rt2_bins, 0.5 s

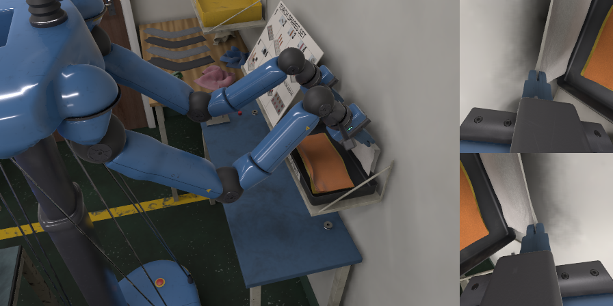R 750 -224 455, 71 -5 -70, 70 -5 71, 2. L 762 -27 455, 71 -4 -71, -71 5 -71, 3. Base. Camera 182 -937 1196, 18 71 -68, 96 -28 -4

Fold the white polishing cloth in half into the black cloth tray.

0 121 127 112 129 131 128 248 121 129 110 126 131 128 248 128 128 128
